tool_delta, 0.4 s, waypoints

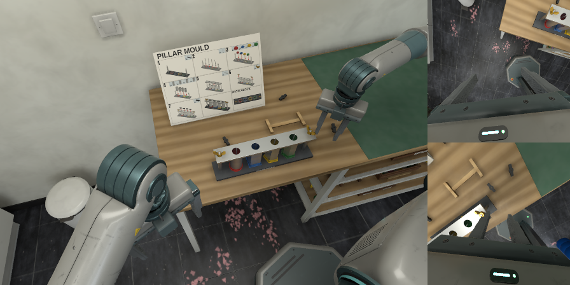R 348 754 527, 0 100 0, 87 0 -49, 50. L -120 567 155, 0 100 0, 79 0 62, 128. Base. Camera 897, -4 83 55, 100 5 0

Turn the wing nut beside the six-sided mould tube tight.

R475479500500500473499 L500499500500500500500 B500500500
